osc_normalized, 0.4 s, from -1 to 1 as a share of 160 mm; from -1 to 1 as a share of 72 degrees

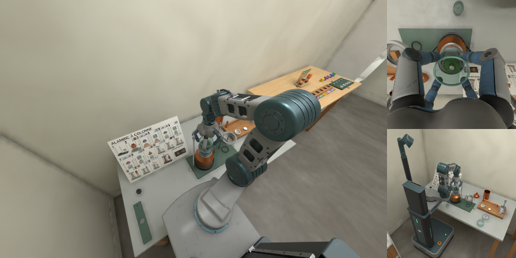R 343 -161 245, 0 0 -100, 71 71 0, 73, tips 0 -46 156, 46 0 157, 0 46 157, -46 0 157. Base. Camera 7 123 837, 57 -34 -75, -51 -86 0

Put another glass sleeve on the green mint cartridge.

[0.000, 0.000, -0.048, 0.000, 0.000, 0.000, 0.27, 0.000, 0.000, 0.000, 0.000, 0.000, 0.000, 0.000, 0.000, 0.000, 0.000, 0.000, 0.000, 0.000, 0.000, 0.000]
